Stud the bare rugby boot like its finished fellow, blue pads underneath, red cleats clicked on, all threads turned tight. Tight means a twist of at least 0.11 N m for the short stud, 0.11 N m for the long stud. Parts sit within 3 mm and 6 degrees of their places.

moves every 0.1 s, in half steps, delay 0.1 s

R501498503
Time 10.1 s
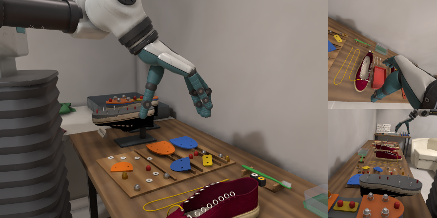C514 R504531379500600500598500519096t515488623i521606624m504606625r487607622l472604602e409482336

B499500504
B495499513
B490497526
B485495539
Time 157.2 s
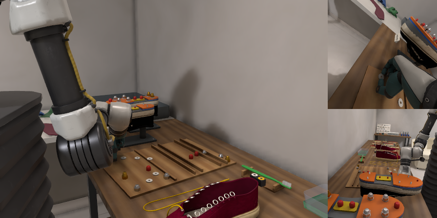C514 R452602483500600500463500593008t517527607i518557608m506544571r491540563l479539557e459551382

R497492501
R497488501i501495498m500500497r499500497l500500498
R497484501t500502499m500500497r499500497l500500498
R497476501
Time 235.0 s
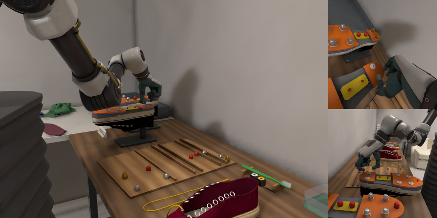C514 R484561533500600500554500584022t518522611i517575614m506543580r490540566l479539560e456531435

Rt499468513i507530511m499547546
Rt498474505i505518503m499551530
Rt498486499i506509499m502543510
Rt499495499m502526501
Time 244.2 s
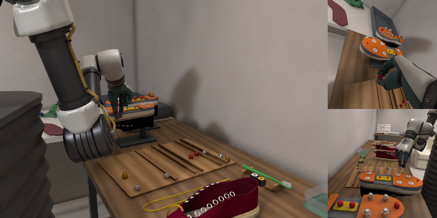C514 R455559493500600501502499600008t515535624i524556626m506558625r489542556l478542551e454550400

R432450569500472500500
R432452569500472500500
R435456568500472500500
R439466563500474500500
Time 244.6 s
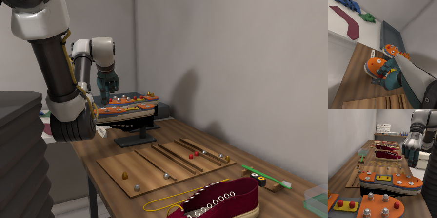C514 R443551506500600500485500599008t515535624i524556626m506558625r489542556l478542551e443546414

R450486550500478500500
R465508532500484500500
R482524515
R492530504502496501500
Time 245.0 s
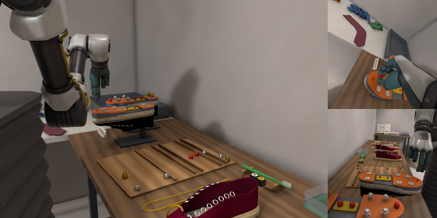C514 R434550515500600499471501596008t515535624i524556626m506558625r489542556l478542551e436541425

R496522499
hold
hold
Rt500511497r500501500
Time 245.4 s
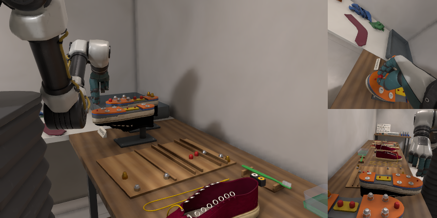C514 R434554516500600500470500595008t515535624i524556626m506558625r489542556l478542551e436541423

hold
hold
hold
R500496494
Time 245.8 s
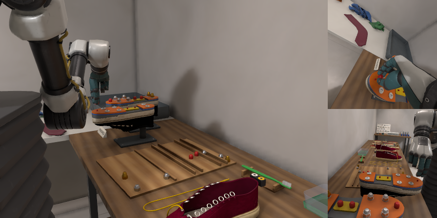C514 R434554516500600500470500595008t515535625i524556626m506558625r490543556l478542551e436541423

hold
hold
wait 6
R497506497
R497514497
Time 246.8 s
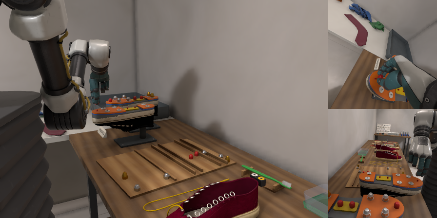C514 R434554515500600500470500595008t515535625i524556626m506558625r490543556l478542551e436542423

R497520497
R499516497
R499514497
R498508499
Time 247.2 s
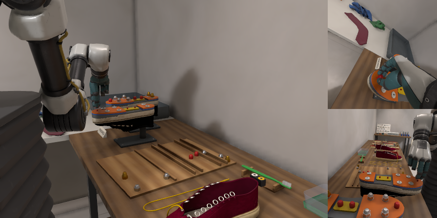C514 R434558515500600500470500595008t515535625i524556626m506558625r490543556l478542551e436543421

R496506499
R497506497
hold
hold
